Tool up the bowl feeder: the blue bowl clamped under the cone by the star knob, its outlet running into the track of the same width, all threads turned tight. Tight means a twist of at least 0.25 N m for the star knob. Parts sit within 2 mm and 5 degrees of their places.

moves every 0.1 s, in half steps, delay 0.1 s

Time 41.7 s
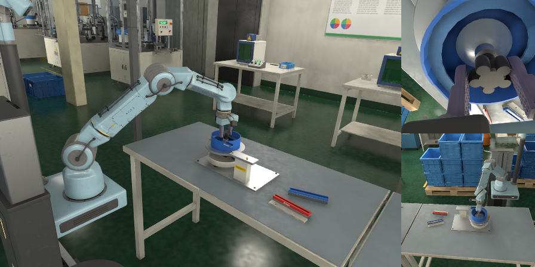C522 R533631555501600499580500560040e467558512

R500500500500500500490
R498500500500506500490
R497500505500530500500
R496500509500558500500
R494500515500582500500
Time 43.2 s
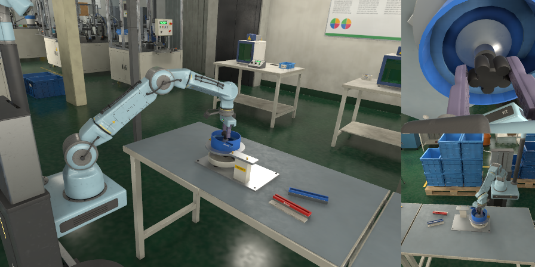C522 R537631563501600499519499402040e464563529

R515502498500608500500
R514502495500610500500
R512502493500608500500
R509502490500610500500
R507502487500608498500
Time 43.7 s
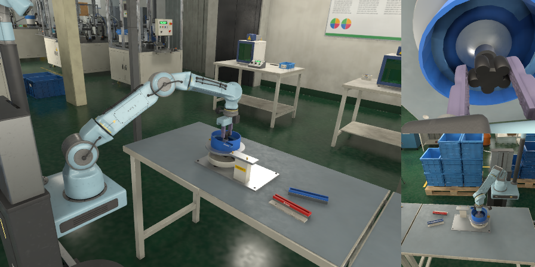C522 R542631561500600499425499433040e465568535

R503502486500608498500
R499502485500610498500
R495502486500610498500
R493502488500610498500
R490502489500608498500
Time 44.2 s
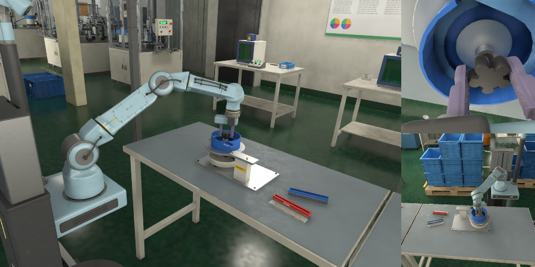C522 R542631555500600499404500529039e464569539

R488502491500606498500
R489502495500590498500
R490502500500570498500
R496502501499538498500
hold
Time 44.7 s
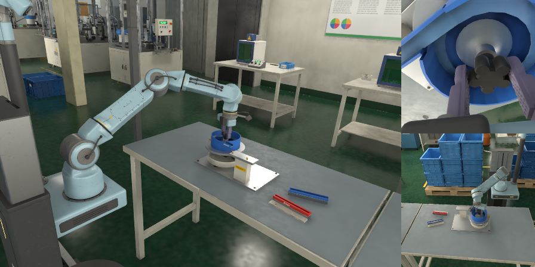C522 R539631552500600500462500593039e459569545

R501502504500502500500
hold
hold
R503502505498500500517
hold
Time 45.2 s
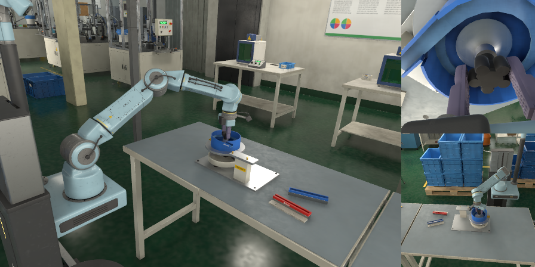C522 R539631552500600500468500595039e458569546

hold
hold
R500502502500494500500
R504502501502472500500
R512502501502446500500
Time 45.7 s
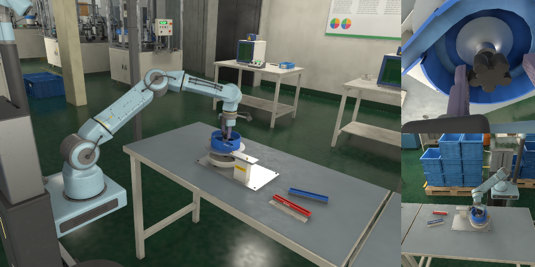C522 R539631552501600499467501594057e459569546

R517502506500418500500
R519500513498398500500
R516500518500392502500
R511502521500390502500
R504500524500392500500
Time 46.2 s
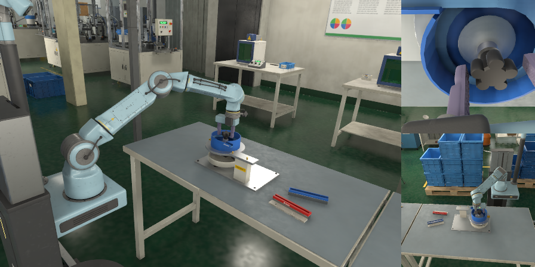C522 R543631555500600500410501543057e464570540

R500498527500388500500
R496500524500390500500
R490500522500390500500
R485500521500390500500
R481500518500392502500
